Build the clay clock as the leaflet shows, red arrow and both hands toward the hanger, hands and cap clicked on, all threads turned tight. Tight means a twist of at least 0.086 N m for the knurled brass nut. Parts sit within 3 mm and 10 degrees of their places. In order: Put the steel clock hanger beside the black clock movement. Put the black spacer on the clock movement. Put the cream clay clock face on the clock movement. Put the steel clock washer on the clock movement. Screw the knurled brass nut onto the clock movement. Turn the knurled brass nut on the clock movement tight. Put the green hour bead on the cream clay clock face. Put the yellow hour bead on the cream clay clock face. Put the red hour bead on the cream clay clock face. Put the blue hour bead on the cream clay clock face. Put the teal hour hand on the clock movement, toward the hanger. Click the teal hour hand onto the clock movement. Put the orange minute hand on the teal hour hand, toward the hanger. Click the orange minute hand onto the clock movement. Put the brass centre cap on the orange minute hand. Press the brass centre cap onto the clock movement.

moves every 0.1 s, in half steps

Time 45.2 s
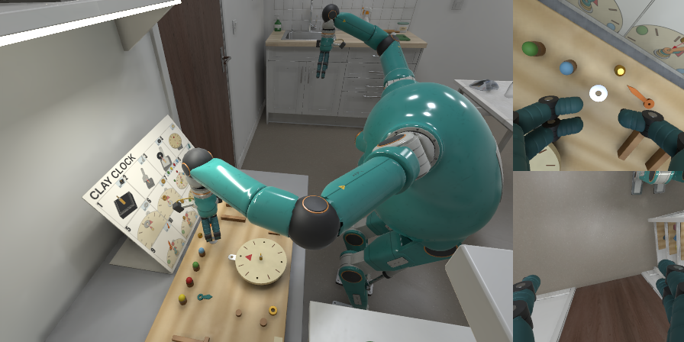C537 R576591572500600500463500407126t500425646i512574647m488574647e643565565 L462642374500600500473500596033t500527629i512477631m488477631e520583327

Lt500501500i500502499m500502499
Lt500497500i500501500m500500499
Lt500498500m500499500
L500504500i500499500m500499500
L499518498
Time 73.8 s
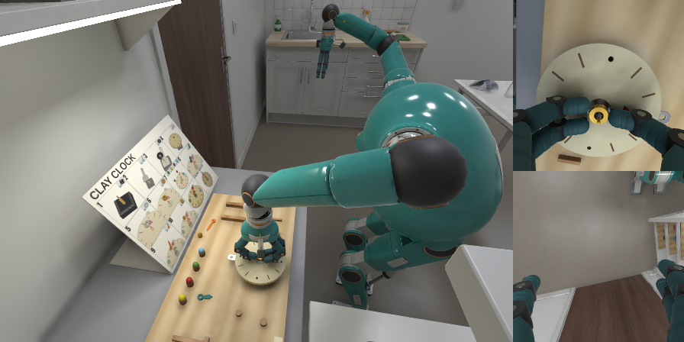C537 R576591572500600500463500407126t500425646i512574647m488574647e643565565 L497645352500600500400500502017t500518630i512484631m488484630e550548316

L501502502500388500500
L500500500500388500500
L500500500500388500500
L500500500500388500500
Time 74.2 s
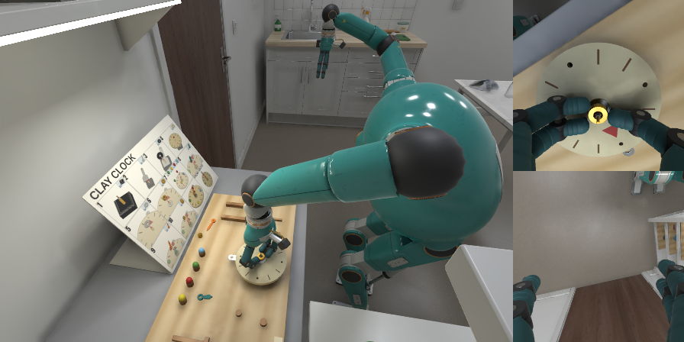C537 R576591572500600500463500407126t500425646i512574647m488574647e643565565 L497645352500600500431500428016t500517630i512484631m488484630e549546318

L500500500498390501500e499488510
L500500500498390501500
L501500502501388502500
L500500500501388502500
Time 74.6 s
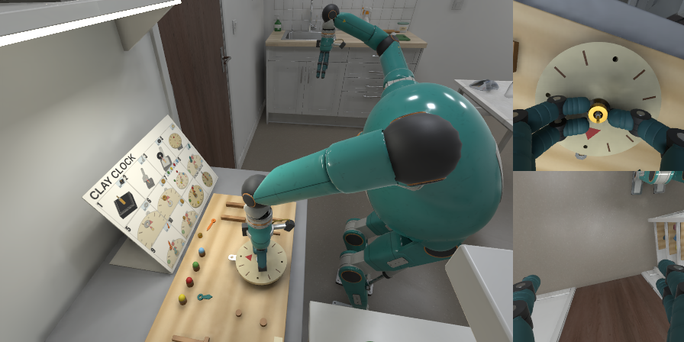C537 R576591572500600500463500407126t500425646i512574647m488574647e643565565 L497645352500600500517500401016t500517630i512484631m488484630e549542321

L500500500500396500500e494484518
L498500501500434500500
hold
L500500500t500500499
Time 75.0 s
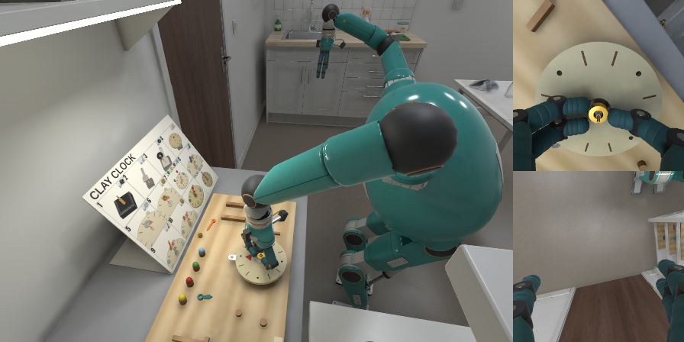C537 R576591572500600500463500407126t500425646i512574647m488574647e643565565 L497645352500600500554500416016t500517630i512484631m488484630e548540324

Li500505499m500504500
Lm500505500
Lt500499500i500501499m500500499
Lt500496499i500501499m500500499
Lt500495498i500502498m500501499
Lt500496498m500501499
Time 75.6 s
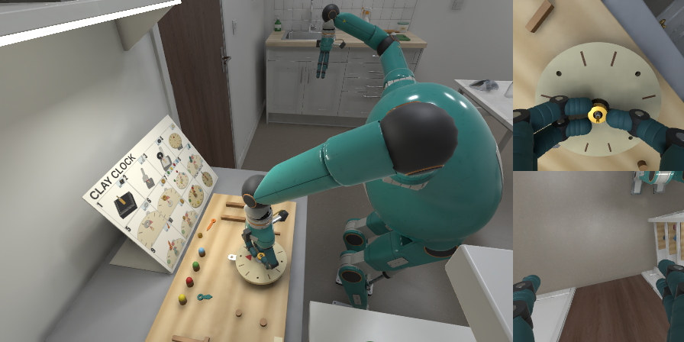C537 R576591572500600500463500407126t500425646i512574647m488574647e643565565 L497645352500600500553500415013t500516629i512486630m488486630e548540324

L500500500500506500500t500496499i500504499m500502500
L500500500500546500500i500504498
L500500500500588500500m500502500
L500500500500608500500t500496498i500506497m500503499
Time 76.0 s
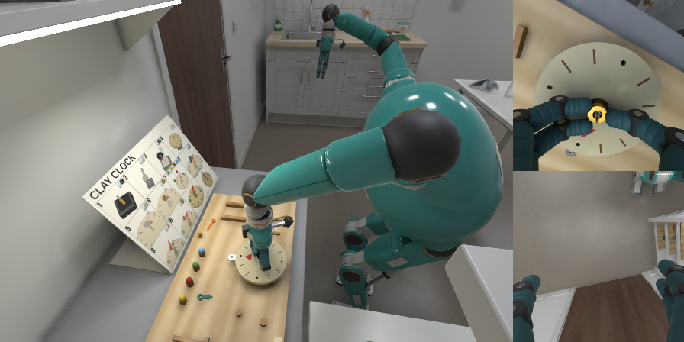C537 R576591572500600500463500407126t500425646i512574647m488574647e643565565 L497645352500600500513500401011t500515629i512486631m488487630e549542322

L500500500499610498500t500495497m500503498
L500502500499610498500t500494497i500507497m500504498
L500500500500612500500t500493496i500508496m500505497
L502500499502612499500m500506497
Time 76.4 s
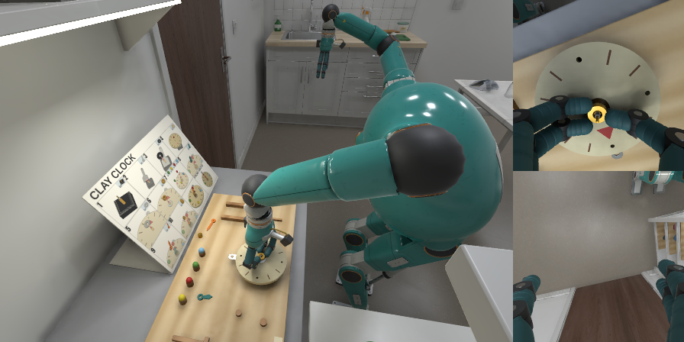C537 R576591572500600500463500407126t500425646i512574647m488574647e643565565 L497645352500600500437500423011t500515629i512486631m488487630e549545319

L502500499500612500500t500492496
L500500500500612500500
L500500500500612500500
L502500499500612500500
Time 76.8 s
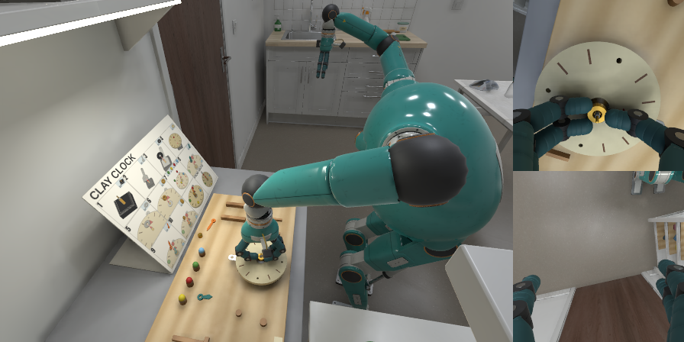C537 R576591572500600500463500407126t500425646i512574647m488574647e643565565 L497645352500600500400500495011t500515629i512486631m488487630e550547317

L502500499500612500500
L502502499499612498500
L501500497499610498500
L501500497502612499500
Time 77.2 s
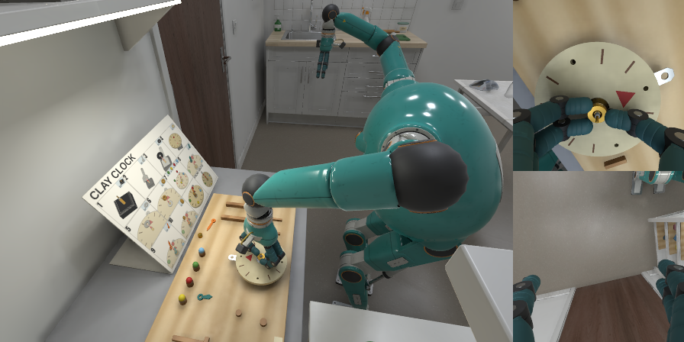C537 R576591572500600500463500407126t500425646i512574647m488574647e643565565 L497645352500600500429500570011t500515629i512486631m488487630e550549315

L499502498502612499500
L499502498500612500500
L499500498500612500500
L498500497500612500500
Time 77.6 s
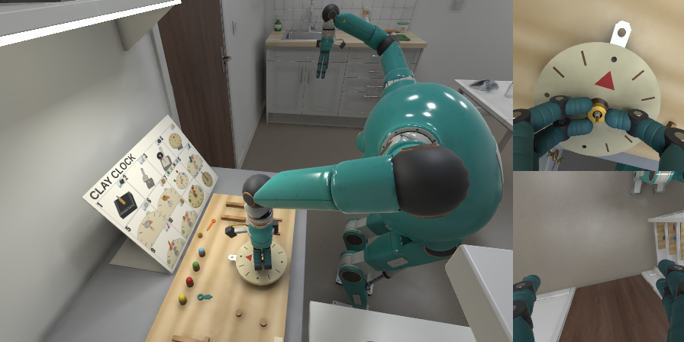C537 R576591572500600500463500407126t500425646i512574647m488574647e643565565 L497645352500600500494500600011t500515629i512486631m488487630e550550315

L498500497502610499500
L498500497502610499500
L497502499500612500500
L497500499500614500500
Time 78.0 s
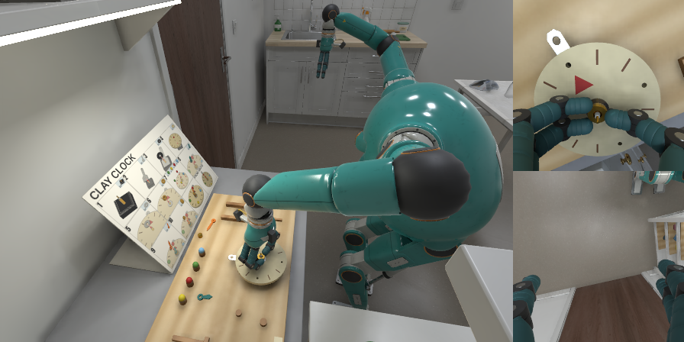C537 R576591572500600500463500407126t500425646i512574647m488574647e643565565 L497645352500600500576500565011t500515629i512486631m488487630e551551314

L497500499502612499500
L497500499502612499500
L500500500500612500500
L500500500500612500500
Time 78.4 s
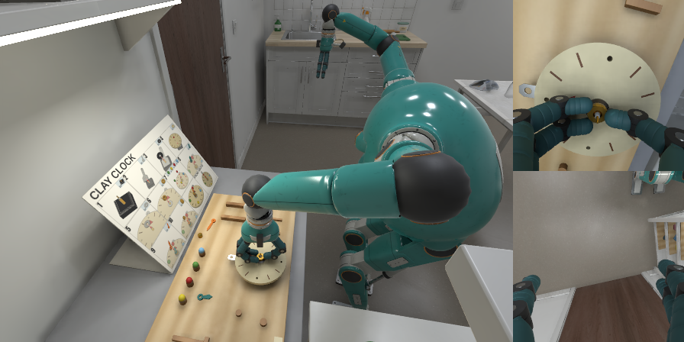C537 R576591572500600500463500407126t500425646i512574647m488574647e643565565 L497645352500600500599500488011t500515629i512486631m488487630e551552313

L500500500502604499500
L500500500502566499500
hold
Lt500494497
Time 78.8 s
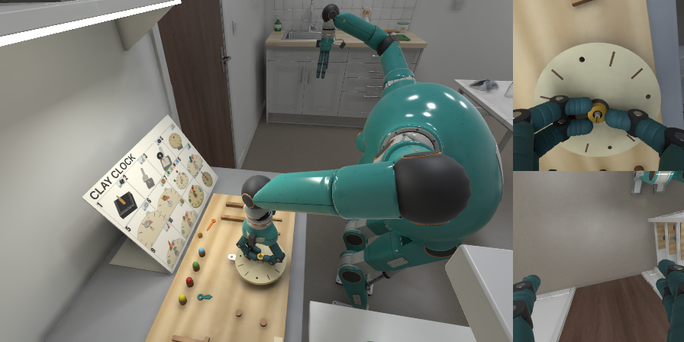C537 R576591572500600500463500407126t500425646i512574647m488574647e643565565 L497645352500600500587500451011t500515629i512486631m488487630e551552313

Lt500496498i500506496m500504497
Lt500497499i500505498m500503498
Lt500499499i500502499m500501499
Lt500501500i500499500m500499500
Lt500502500i500498500m500498500
Lt500502500i500497500m500497500
Lm500498500
L500500500500494500500e501508495
L500500500500456500500m500499500e501506497
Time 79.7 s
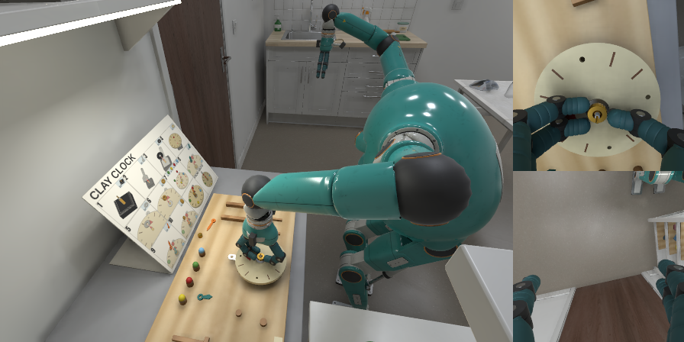C537 R576591572500600500463500407126t500425646i512574647m488574647e643565565 L497645352500600500588500452016t500517629i512483631m488485630e551552313

L500500500498412501500
L500500500498392501500
L500500500500388500500
L500500500500388500500
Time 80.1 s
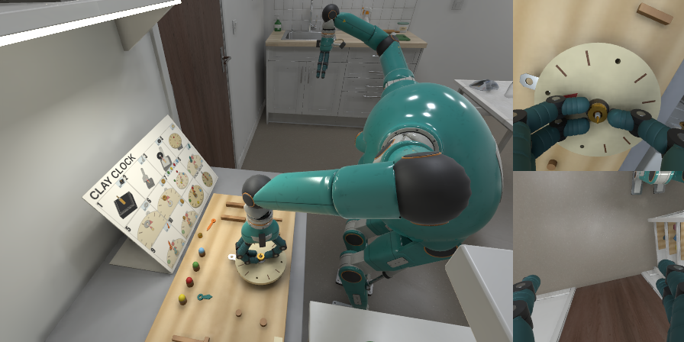C537 R576591572500600500463500407126t500425646i512574647m488574647e643565565 L497645352500600500599500511017t500518629i512483631m488484630e551552313

L500500500498388501500
L500500500498388501500
L500500500501388502500
L498500501501388502500e500500500
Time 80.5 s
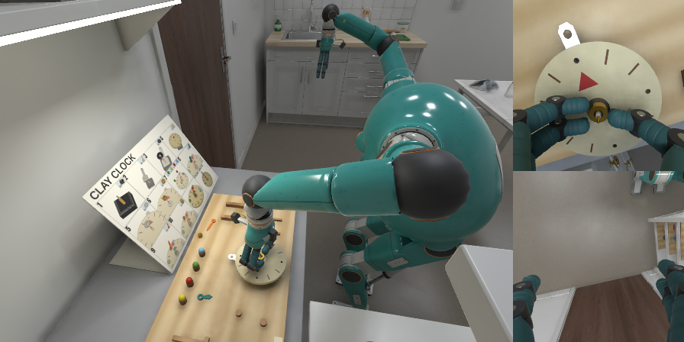C537 R576591572500600500463500407126t500425646i512574647m488574647e643565565 L497645352500600500550500587017t500518629i512483631m488484630e551550314

L500500500500388500500
L499500498500388500500
L499500498498388501500
L500500500498388501500
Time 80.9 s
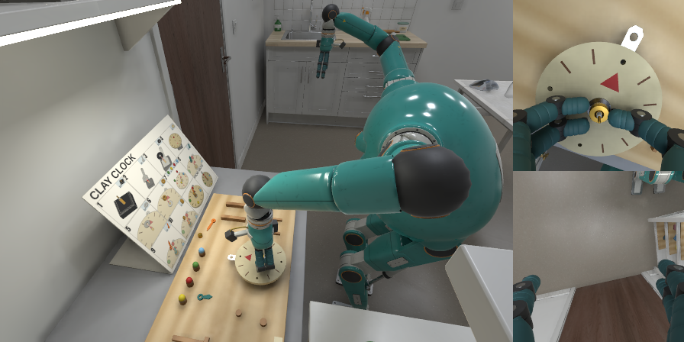C537 R576591572500600500463500407126t500425646i512574647m488574647e643565565 L497645352500600500480500598017t500518629i512483631m488484630e551550315

L500502500500390500500
L500500500500388500500
L500500500500388500500t500500501
L500500500500388500500e498498501
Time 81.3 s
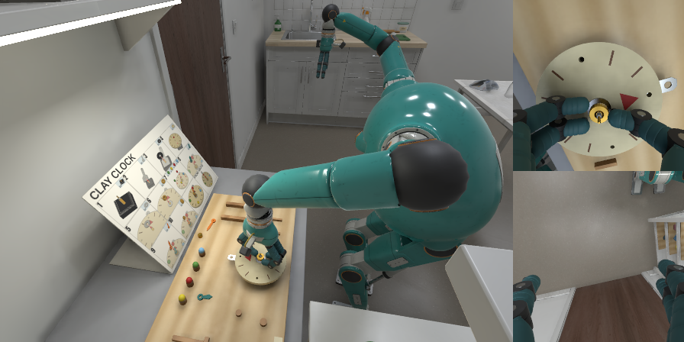C537 R576591572500600500463500407126t500425646i512574647m488574647e643565565 L497645352500600500414500551017t500518629i512483631m488484630e550548316

L500500500500388500500
L500500500500388500500t500499500
L502502499500388500500
L500500500498388501500
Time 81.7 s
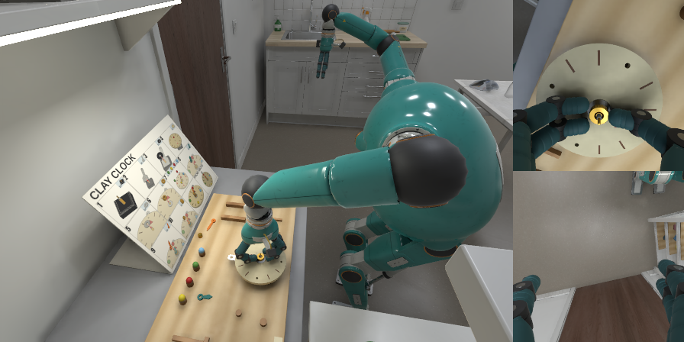C537 R576591572500600500463500407126t500425646i512574647m488574647e643565565 L497645352500600500408500462017t500518630i512483631m488484630e550547317

L500500500498388501500t500499499
L500500500500388500500
L500500500500388500500t500499499e498492508
L500500500500388500500
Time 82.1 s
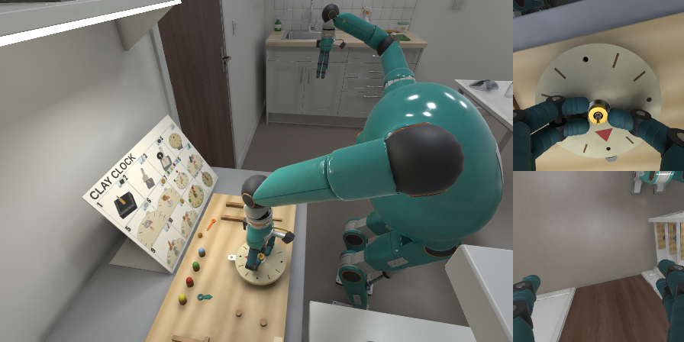C537 R576591572500600500463500407126t500425646i512574647m488574647e643565565 L497645352500600500466500406017t500517629i512483631m488484630e549545319

L500500500500390500500
L501500502500390500500
L498500501498396501500
L498500501498434501500
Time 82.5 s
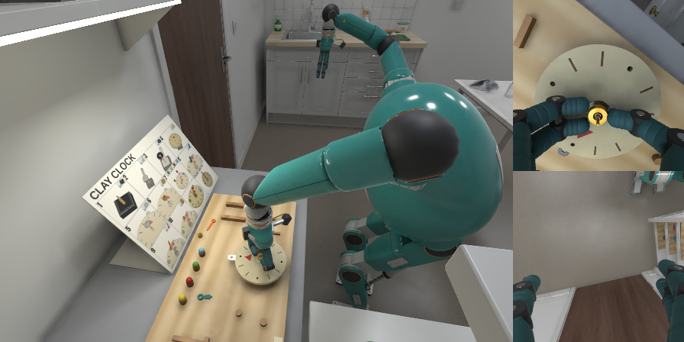C537 R576591572500600500463500407126t500425646i512574647m488574647e643565565 L497646352501600500536500407016t500517629i512483631m488484630e548541323

hold
L500500500501496502500
Lt500501500i500505499m500504500
hold
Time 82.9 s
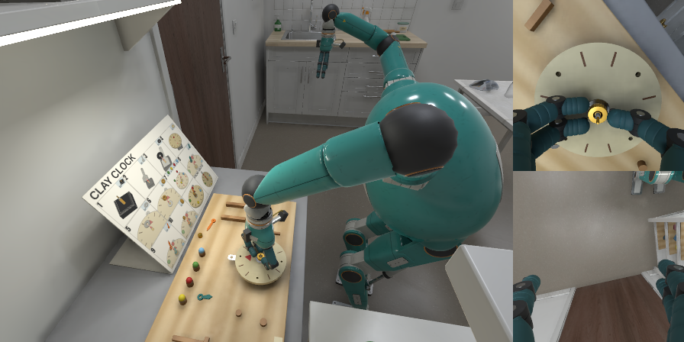C537 R576591572500600500463500407126t500425646i512574647m488574647e643565565 L497645352500600500554500416016t500517629i512484631m488485630e548540324

Lt500500501i500502499m500502500
Lt500496499i500501499
Lt500493497i500503498m500502498
Lt500490495i500506497m500505497
L500500500500508500500
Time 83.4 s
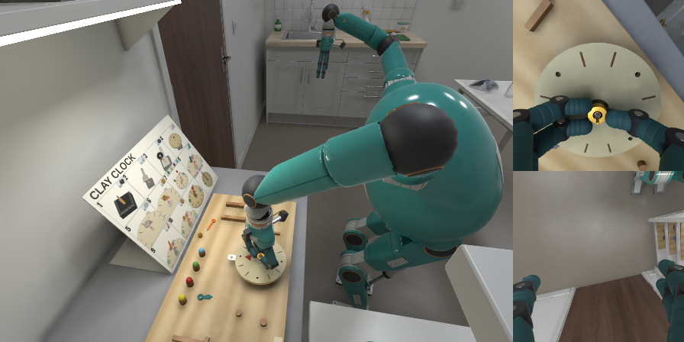C537 R576591572500600500463500407126t500425646i512574647m488574647e643565565 L497645352500600500553500415011t500515629i512486630m488487630e548540324

L501500502500546500500i500507497m500506497
L501500502502588499500t500495498i500506498m500504499
L500500500501608497500t500494497i500506497m500505498
L500500500499612498500i500507497
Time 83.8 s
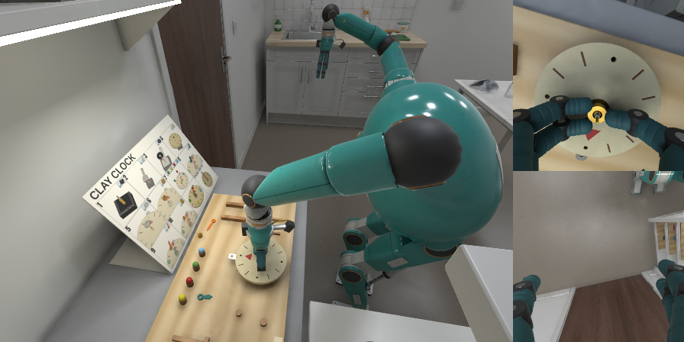C537 R576591572500600500463500407126t500425646i512574647m488574647e643565565 L497645352500600500493500400011t500515629i512486631m488487630e549543321

L502500499500612500500t500493496i500508496m500506497
L502500499500612500500t500492496
L500500500500612500500t500491496i500509496m500507497
L500500500500612500500
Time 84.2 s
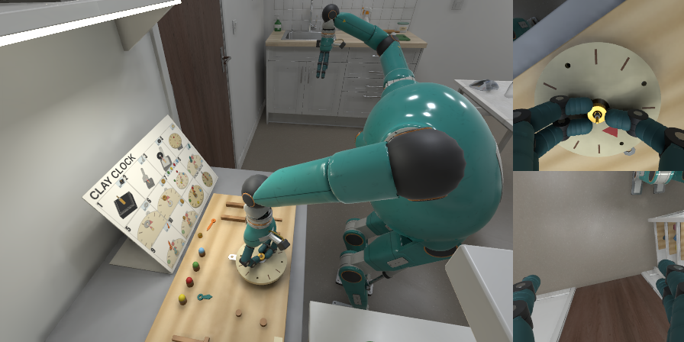C537 R576591572500600500463500407126t500425646i512574647m488574647e643565565 L497645352500600500422500438011t500515629i512486631m488487630e549546318

L500500500500612500500
L502502499500612500500
L502502499500612500500
L502502499499612498500
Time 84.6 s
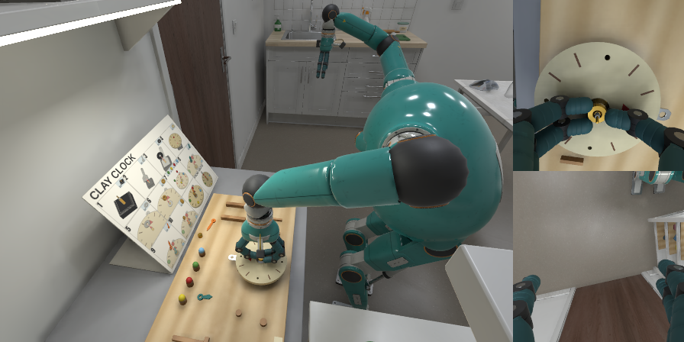C537 R576591572500600500463500407126t500425646i512574647m488574647e643565565 L497645352500600500401500516011t500515630i512486631m488487631e550548316

L502502499499612498500
L501502497502612499500
L501502497502612499500
L499502498500610500500
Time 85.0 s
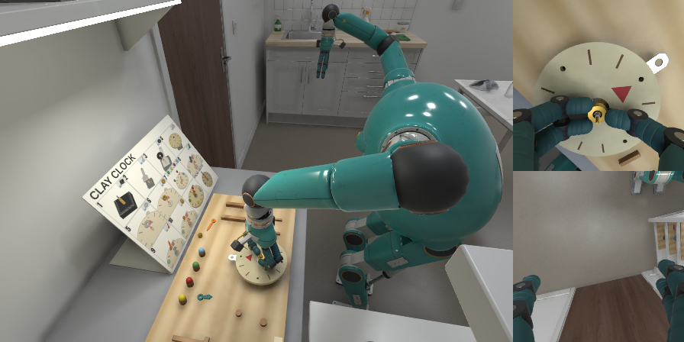C537 R576591572500600500463500407126t500425646i512574647m488574647e643565565 L497645352500600500445500583011t500515630i512486631m488487631e550549315

L499502498500612500500
L499502498500612500500
L499502498500612500500
L498502497500612500500
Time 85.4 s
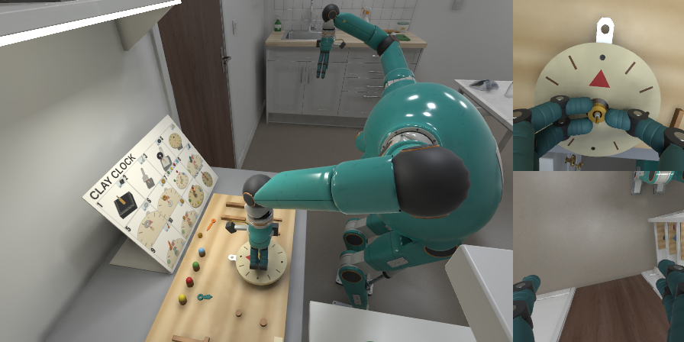C537 R576591572500600500463500407126t500425646i512574647m488574647e643565565 L497645352500600500524500597011t500515630i512486631m488487631e551550314

L498502497502612499500
L498502497502612499500
L497502499500612500500
L497502499500612500500
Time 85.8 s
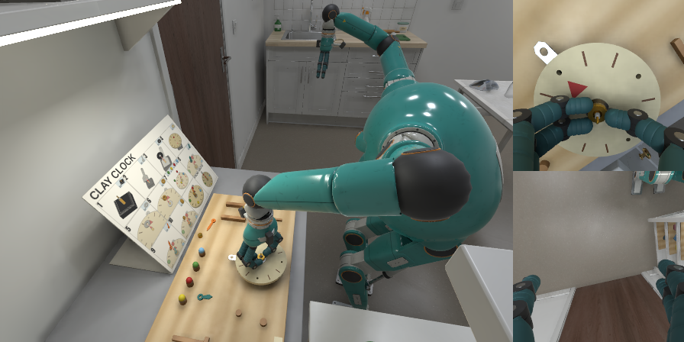C537 R576591572500600500463500407126t500425646i512574647m488574647e643565565 L497645352500600500588500548011t500515630i512486631m488487631e551551314

L497502499500612500500e500512493
L497502499500612500500
L497502499502612499500
L500502500502604499500t500492496i500509494m500507495
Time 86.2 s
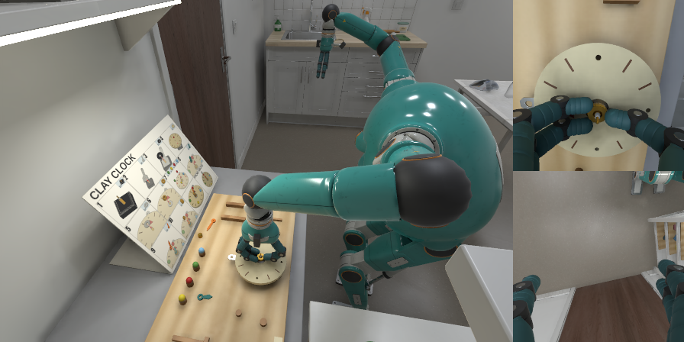C537 R576591572500600500463500407126t500425646i512574647m488574647e643565565 L497645352500600500595500468011t500515630i512486631m488487631e551553313

L500502500500566500500
L500502500500526500500
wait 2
Lt500494497i500507496m500506497
Lt500498499i500503499m500502499
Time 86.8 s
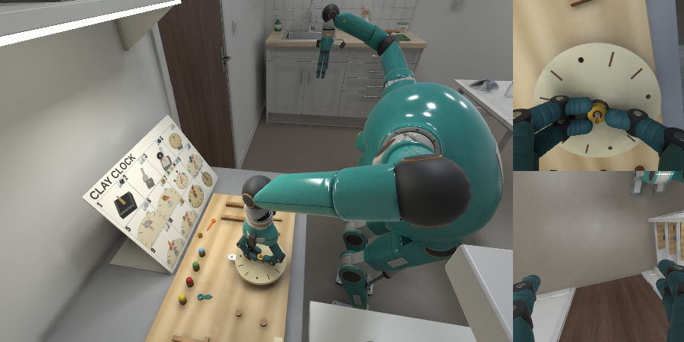C537 R576591572500600500463500407126t500425646i512574647m488574647e643565565 L497646352500600500586500450012t500515629i512486631m488487631e551553313

Lt500501500i500499500m500499500
Lt500502500i500498500m500498500
Lt500503500i500497500m500497500
Lt500502500
L500500500500492500500
L500498500500454500500m500499500
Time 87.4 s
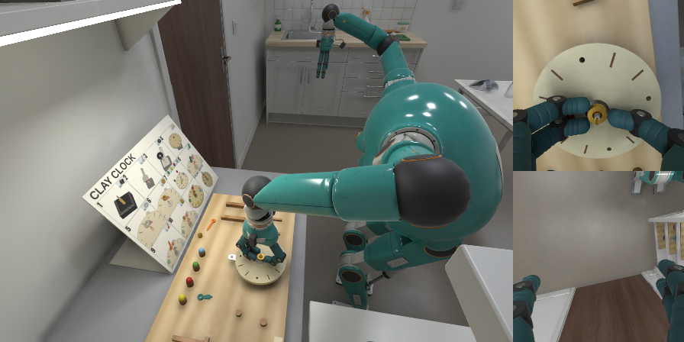C537 R576591572500600500463500407126t500425646i512574647m488574647e643565565 L497646352500600500588500452017t500518629i512484631m488484631e551553313

L500498500500412500500
L500500500498392501500
L498500501498390501500
L498500501500388500500
